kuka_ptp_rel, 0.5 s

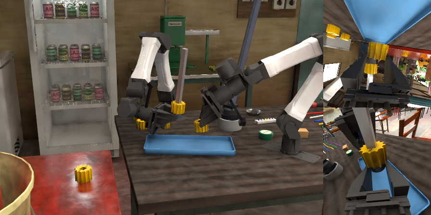R joints 21 21 122 22 13 108, 315 -13 106, -30 93 -22, 95 29 -5, 37. L joints 49 -28 144 10 88 0, 262 59 82, 51 -63 -59, 77 64 -2, 48. Camera 1231 821 509, -68 -68 -29, -71 71 0

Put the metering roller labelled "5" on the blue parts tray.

R: GRIP(27.2)
L: PTP_REL {A1 0.48, A2 1.43, A3 4.76, A4 -6.29, A5 0.65, A6 0.06}
L: GRIP(45.6)
